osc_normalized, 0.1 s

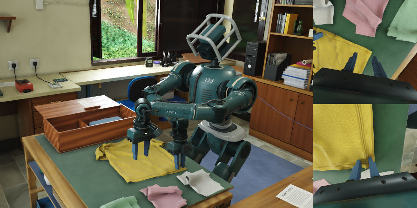R 391 184 28, 2 10 -100, -100 1 -2, 22. L 615 192 153, 0 -4 -100, 100 3 0, 44. Base. Camera 1245 1151 764, -56 -76 -32, -81 58 3

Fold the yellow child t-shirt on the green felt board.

[0.000, 0.000, 0.000, 0.000, 0.000, 0.000, 0.75, 0.000, 0.000, 0.000, 0.000, 0.000, 0.000, 0.21, 0.000, 0.000, 0.000]
